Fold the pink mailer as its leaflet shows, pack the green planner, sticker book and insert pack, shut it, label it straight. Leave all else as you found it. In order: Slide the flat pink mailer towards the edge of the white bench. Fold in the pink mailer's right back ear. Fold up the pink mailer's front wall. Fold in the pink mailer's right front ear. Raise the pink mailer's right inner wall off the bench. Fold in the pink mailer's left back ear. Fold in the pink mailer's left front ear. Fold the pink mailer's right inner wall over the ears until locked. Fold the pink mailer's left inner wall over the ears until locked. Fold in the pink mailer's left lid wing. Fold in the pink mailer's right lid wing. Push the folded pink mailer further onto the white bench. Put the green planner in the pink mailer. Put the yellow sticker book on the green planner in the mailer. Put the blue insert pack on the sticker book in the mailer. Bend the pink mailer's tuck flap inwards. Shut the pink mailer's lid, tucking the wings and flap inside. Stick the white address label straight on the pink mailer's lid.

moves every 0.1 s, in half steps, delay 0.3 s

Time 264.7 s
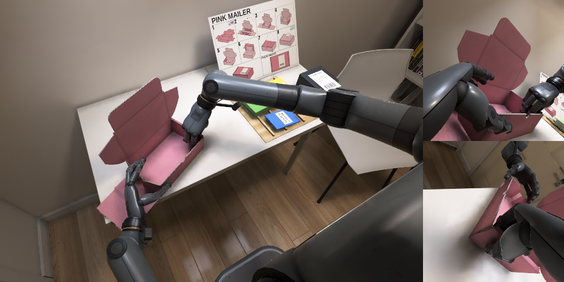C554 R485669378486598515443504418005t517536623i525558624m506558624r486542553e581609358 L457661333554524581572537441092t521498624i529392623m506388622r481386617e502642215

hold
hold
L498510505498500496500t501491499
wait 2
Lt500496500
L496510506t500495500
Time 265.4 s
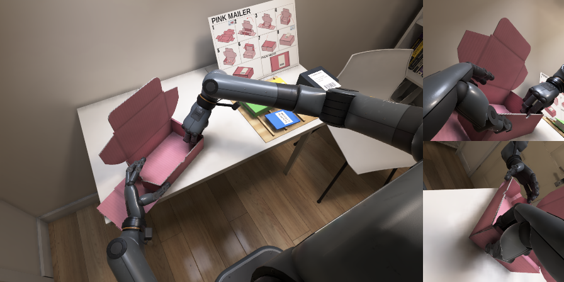C554 R485669378486598514442504418005t517537623i525559624m506558624r486542554e581609358 L457661333554524581572537441087t521494624i529392623m506388622r481386617e503642215

Lt500497501
Lt500494502
Lt501492502
Lt500493501
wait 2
R507540510
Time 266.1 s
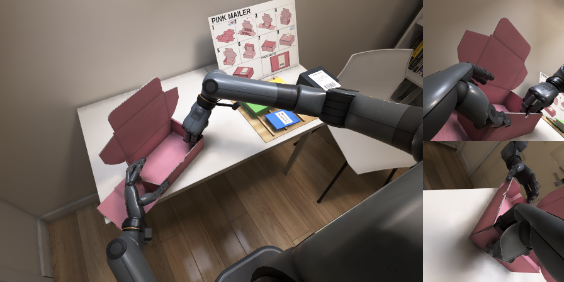C554 R485669378487598514442504418005t517537623i525559624m506558624r486542554e581609358 L457661333554524581572537441083t522490626i529392623m506388622r481386617e503642215

R508546509
R508550509
R510554509
hold
hold
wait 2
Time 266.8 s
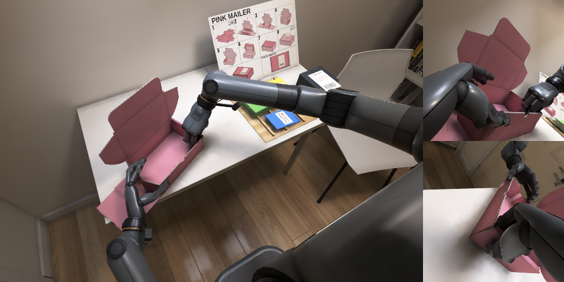C554 R485669378486598515442504418005t517536623i525558624m506558624r486542553e581609358 L457661333554524581572537441082t521488626i529392623m506388622r481386617e503642215

hold
R505528511491502489500t501517494i500495498m500494497r500500504
R501508513490502487500t503527489i499489496m500489495
R501504513490502491500t504531486i499487495m500487494
R501502508488502498500
R504502505486502504500i499487494m500486493r500500502 Lt499506498
R504504505483500505500t505530485 Lt499505497
R505502507480498509500t505531485 Lt499504498
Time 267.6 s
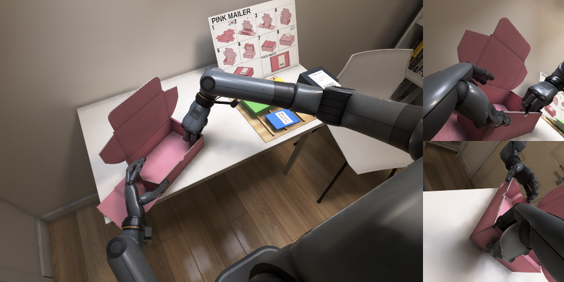C554 R485669379489599511443503418003t516538623i525558624m506558624r486543555e579608358 L456661334554524581572537441082t522488626i529392623m506388622r481386617e503642215

R505502507478498510500 Lt499501498
R505502507476500510500 Lt500499500
R503500507480500509500 Lt500498501
Lt500498501
hold
